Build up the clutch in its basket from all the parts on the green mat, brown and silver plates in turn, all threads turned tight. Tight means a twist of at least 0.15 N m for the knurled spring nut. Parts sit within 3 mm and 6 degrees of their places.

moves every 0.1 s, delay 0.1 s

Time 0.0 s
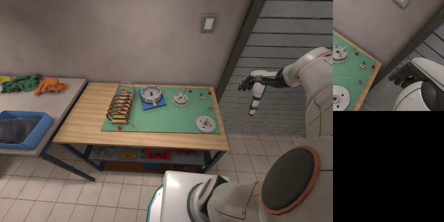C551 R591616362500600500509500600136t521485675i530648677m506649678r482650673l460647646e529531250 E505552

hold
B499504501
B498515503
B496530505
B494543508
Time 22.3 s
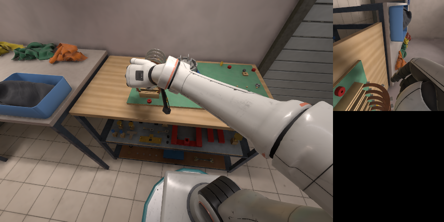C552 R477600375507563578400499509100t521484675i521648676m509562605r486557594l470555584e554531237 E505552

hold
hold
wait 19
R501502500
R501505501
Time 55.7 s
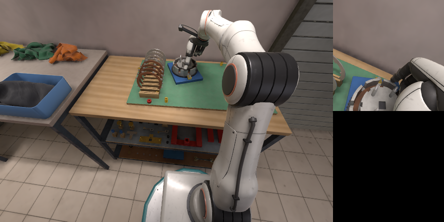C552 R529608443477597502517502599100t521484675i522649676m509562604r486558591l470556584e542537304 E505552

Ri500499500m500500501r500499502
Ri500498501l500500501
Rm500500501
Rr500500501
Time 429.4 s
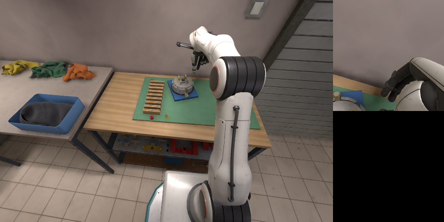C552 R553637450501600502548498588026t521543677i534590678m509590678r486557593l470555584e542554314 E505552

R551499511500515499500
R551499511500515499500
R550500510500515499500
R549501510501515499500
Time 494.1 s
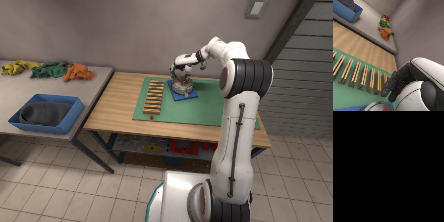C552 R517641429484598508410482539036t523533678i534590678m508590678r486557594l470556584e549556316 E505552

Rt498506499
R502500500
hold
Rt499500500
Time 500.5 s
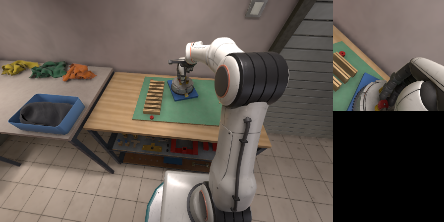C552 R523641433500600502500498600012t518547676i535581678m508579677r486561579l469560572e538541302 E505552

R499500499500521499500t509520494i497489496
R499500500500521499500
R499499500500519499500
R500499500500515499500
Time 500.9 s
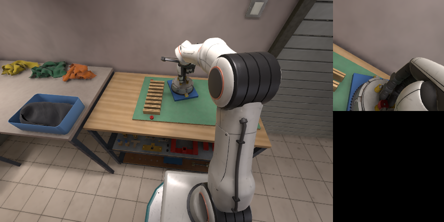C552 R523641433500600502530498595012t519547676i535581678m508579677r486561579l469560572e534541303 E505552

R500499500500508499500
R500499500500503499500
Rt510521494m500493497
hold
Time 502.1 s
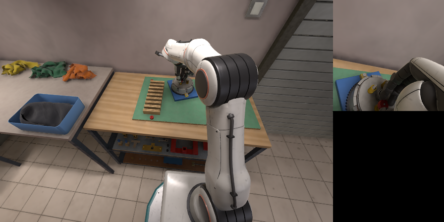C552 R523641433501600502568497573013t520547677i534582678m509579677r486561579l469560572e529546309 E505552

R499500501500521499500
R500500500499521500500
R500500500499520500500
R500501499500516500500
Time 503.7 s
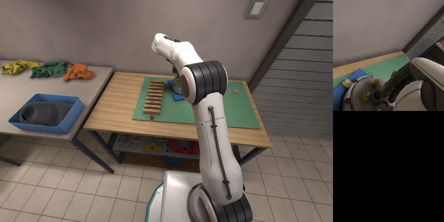C552 R523643431503600501593497536018t524549675i534588678m509589678r486557592l469557580e523558316 E505552

Rl500500502
Rt500501500r500500501l500500502
Rt502504499l501500502
Rt502504499
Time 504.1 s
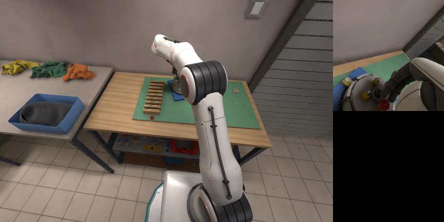C552 R523644430503600501593497536025t520542677i534588678m509589678r486557594l469557583e523558316 E505552

Rl501499501
Rl500499501
Rl500499501 E503500
E518503
E546507
E579513
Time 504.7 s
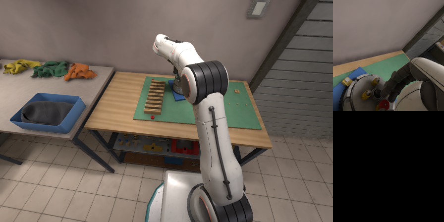C552 R525644430503600501593497536024t521544677i534588678m509589678r486557594l469555584e524559316 E506552

E610518
E632521
E643523
E640523
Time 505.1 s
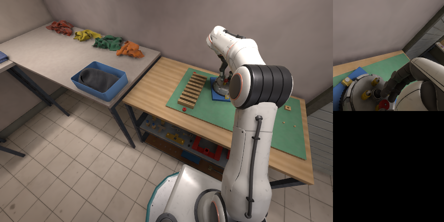C555 R591639412503600500600497502024t521544677i534588678m509589678r486557594l469555584e551554305 E535556

E626521
E601516
E567511
hold
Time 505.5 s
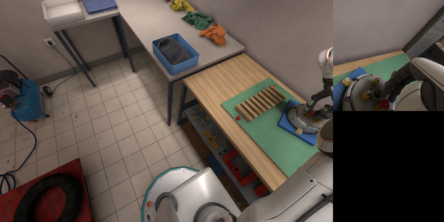C561 R678640331502600498583497445024t521544677i534588678m509589678r486557594l469555584e585554265 E565561

hold
hold
hold
hold
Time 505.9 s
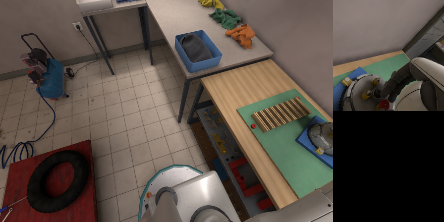C562 R691639299502600498573497432024t521544677i534588678m509589678r486557594l469555584e588554249 E570562

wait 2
E507499
E527497
E556495
E587493
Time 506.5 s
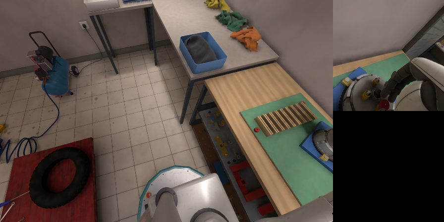C562 R693640292502600497571497429024t521544677i534588678m509589678r486557594l469555584e589554246 E576562

E615491
E637489
E651487
E656487
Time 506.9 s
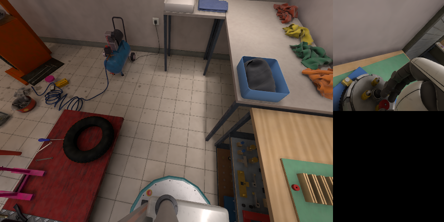C560 R699639200501600497532497405024t521544677i534588678m509589678r486557594l469555584e585553205 E607559

E653487
E639489
E618490
E590493
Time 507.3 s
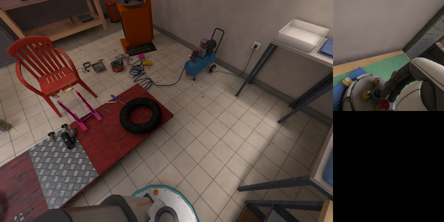C556 R637640084499600497467497406024t521544677i534588678m509589678r486557594l469555584e550555158 E640556

E557495
hold
hold
hold
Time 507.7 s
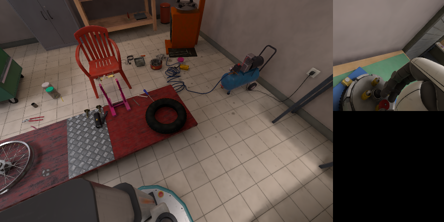C555 R588638047498600498439497421024t521544677i534588678m509589678r486557594l469555584e529553145 E655555

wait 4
E495500
E485500
E470501
E452501
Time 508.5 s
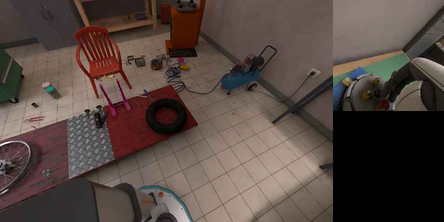C555 R583639046498600498439497421024t521544677i534588678m509589678r486557594l469555584e524554144 E654555

E433501
E415501
E399501
E384501
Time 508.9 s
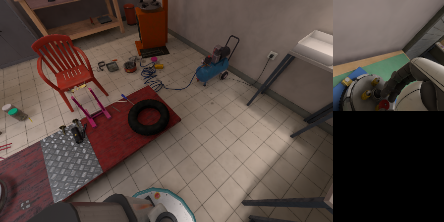C555 R624642070498600497458497409024t521544677i534588678m509589678r486557594l469555584e545556152 E636555

E369502
E355502
E343502
E333502
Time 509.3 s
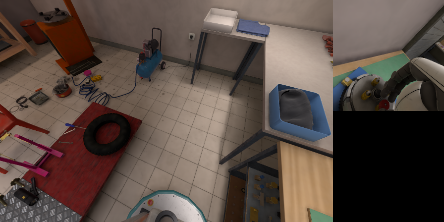C556 R686638152500600497507497400024t521544677i534588678m509589678r486557594l469555584e576553185 E602556

E324502
E317502
E312502
E310503
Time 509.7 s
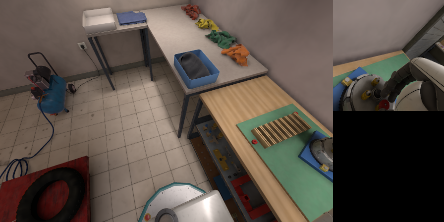C556 R691639294502600497572497430024t521544677i534588678m509589678r486557594l469555584e587554247 E558556

E308503
E310503
E314502
E319502
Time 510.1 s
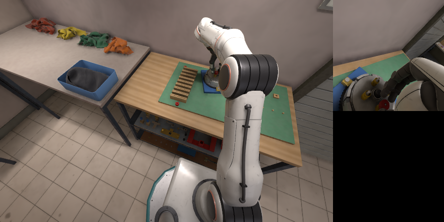C557 R573641422503600500600497509024t521544677i534588678m509589678r486557594l469555584e541555313 E510557

E325502
E334502
E343502
E355502
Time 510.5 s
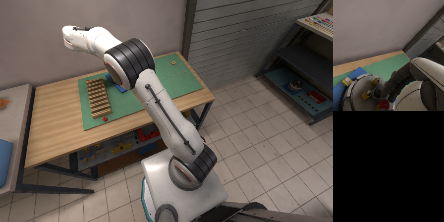C557 R426642419502600502563497578024t521544677i534588678m509589678r486557594l469555584e482557320 E466557

E368502
E383501
E400501
E417501
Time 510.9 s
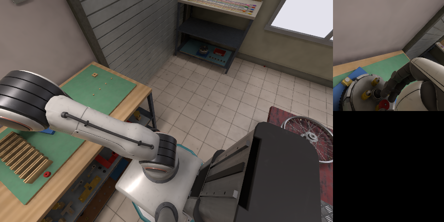C559 R323639336501600503505497600024t521544677i534588678m509589678r486557594l469555584e427554288 E433558

E435501
E453501
E472500
hold
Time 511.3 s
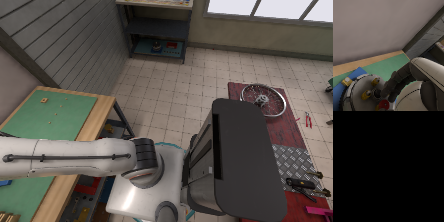C558 R302640268499600503469497595024t521544677i534588678m509589678r486557594l469555584e416555261 E418558

hold
hold
hold
hold
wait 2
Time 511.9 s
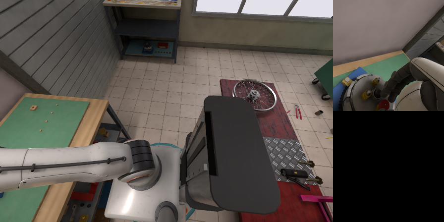C558 R300640254499600503463497593024t521544677i534588678m509589678r486557594l469555584e414555255 E415558

E510500
E531498
E561496
E591494
E618492
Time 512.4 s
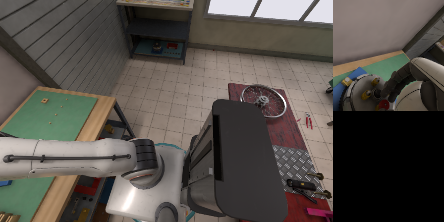C558 R302640268499600503470497595024t521544677i534588678m509589678r486557594l469555584e416555261 E421558

E639491
E654490
E660489
E657490
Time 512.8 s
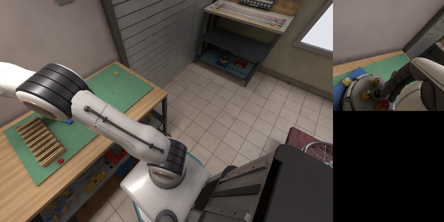C556 R344639361501600503521497598024t521544677i534588678m509589678r486557594l469555584e440553298 E459555

E644490
E625492
E600493
E569495
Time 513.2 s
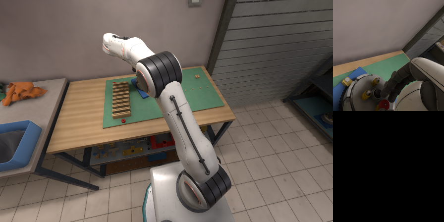C553 R462642430503600502578497563024t521544677i534588678m509589678r486557594l469555584e497556321 E491553

hold
hold
hold
hold
